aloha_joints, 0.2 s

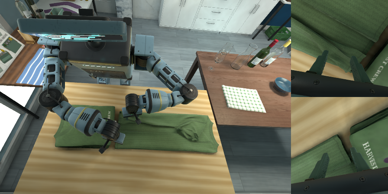R joints 113 -10 -92 63 -94 86 -94, 510 118 79, 0 1 -100, -24 -97 -1, 53. L joints 104 53 -84 135 -99 92 -84, 361 201 85, -1 0 -100, 25 -97 0, 54. Torso joints 387. Base. Camera 692 227 890, -52 6 -85, -3 100 9
[1.822, 0.928, -1.464, 2.352, -1.728, 1.610, -1.473, 0.49, 1.975, -0.168, -1.603, 1.094, -1.638, 1.508, -1.632, 0.48, 0.387, 0.000, 0.000, 0.000]

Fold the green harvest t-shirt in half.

[1.798, 0.840, -1.507, 2.377, -1.783, 1.605, -1.489, 0.49, 1.957, -0.226, -1.620, 1.016, -1.651, 1.486, -1.771, 0.49, 0.387, 0.000, 0.000, 0.000]
